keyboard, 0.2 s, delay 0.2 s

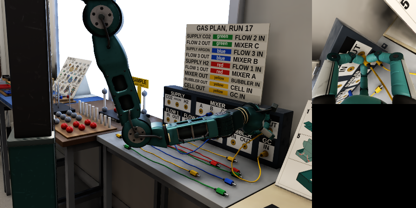R 409 318 1026, 73 51 45, -36 85 -38, 12, tips 0 -10 133, 13 8 136, -15 9 136. Base. Camera 456, 1 22 98, 100 -3 0

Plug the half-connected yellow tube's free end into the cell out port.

> d1 w1 x12
